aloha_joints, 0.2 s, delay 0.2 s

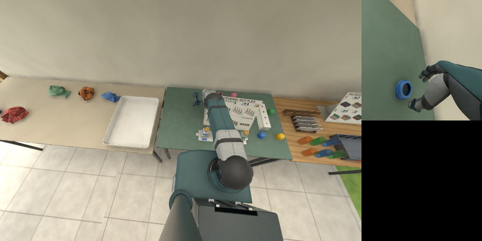R joints -7 94 49 -5 -35, 767 78 70, 21 -32 -92, 83 56 -1, 61, tips 15 9 124, 24 85 126, 6 85 126. Torso joints 924. Base. Camera 4 179 1037, 46 4 -88, 9 -100 0
[-0.119, 1.634, 0.858, -0.087, -0.616, 0.64, 0.015, 0.009, 0.124, 0.024, 0.085, 0.126, 0.006, 0.085, 0.126, 0.924, 0.000, 0.000, 0.000]

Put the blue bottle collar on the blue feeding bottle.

[-0.119, 1.724, 0.753, -0.085, -0.613, 0.63, 0.015, 0.009, 0.124, 0.024, 0.085, 0.126, 0.006, 0.085, 0.126, 0.924, 0.000, 0.000, 0.000]
